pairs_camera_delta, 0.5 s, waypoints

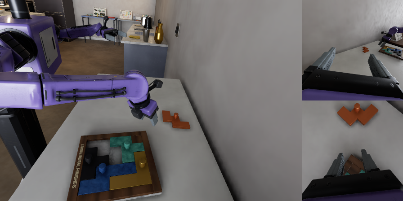R -11 73 631, 19 57 80, 82 36 -45, 50. L -210 -422 1044, 80 42 -43, -60 49 -63, 94. Base. Camera 482, 9 -85 -51

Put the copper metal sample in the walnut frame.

R: position x=+133 y=-36 z=+111 rotation rx=+2.3 ry=-12.7 rz=-8.7 | L: position x=+0 y=+0 z=+0 rotation rx=+0.0 ry=+0.1 rz=+0.0 | base forward=+0 left=+0 turn_left=+0.0
